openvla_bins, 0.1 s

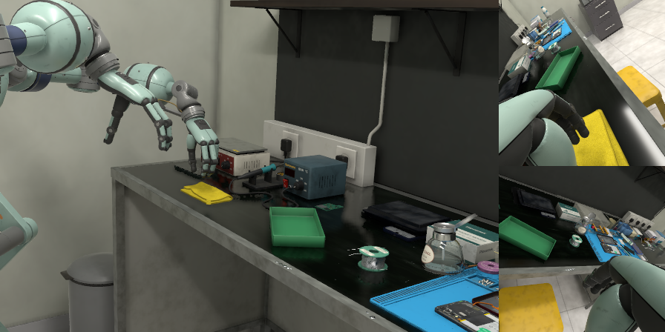R -215 -49 1166, -4 97 23, 98 8 -18, 96, tips 15 -12 123, 21 106 124, 4 106 125, -13 107 122. L -132 10 1620, -5 97 23, -63 -21 75, 41, tips 15 -19 125, 23 -74 125, 6 -74 125, -10 -40 66. Camera 460, 4 -97 -23

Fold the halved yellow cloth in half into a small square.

128 128 128 128 128 128 255 128 128 128 128 128 128 128 128 128 128 128 128 130 133 127 128 131 128 109 128 128 128 128 128 128 128 128 128 128 128 128
